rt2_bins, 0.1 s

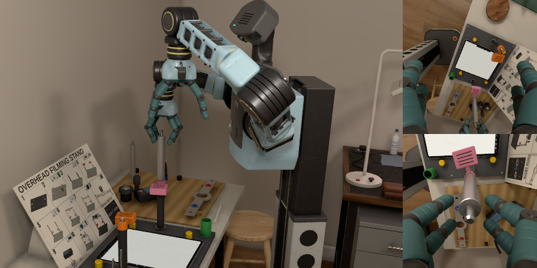R 331 -113 332, 0 0 -100, 91 -41 0, 37, tips 19 -27 131, 19 26 131, -19 26 131, -19 -26 131. L 312 235 512, 0 0 -100, 100 0 0, 112, tips 19 66 131, 19 -66 131, -19 -66 131, -19 66 131. Base. Camera 400 1413 820, -12 -95 -29, -99 11 4

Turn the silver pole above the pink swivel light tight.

0 131 128 128 128 128 163 170 128 128 128 128 128 128 128 128 128 128 128 128 128 128 128 128 128 128 0 128 128 128 128 128 128 128 128 128 128 128 128 128 128 128
